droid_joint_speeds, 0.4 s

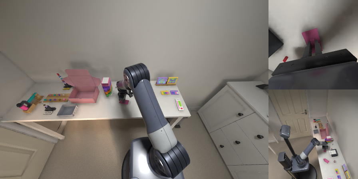R joints -29 59 75 0 46 132, 514 254 21, 0 0 -100, -98 22 0, 13. Torso joints 529. Base. Head 0 49. Camera 20 155 751, 66 0 -75, 0 -100 0

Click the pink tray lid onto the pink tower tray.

[0.01, -0.12, 0.07, 0.00, 0.05, -0.01, 1.00, 0.000, 0.000, 0.000, 0.000, 0.00, 0.00]
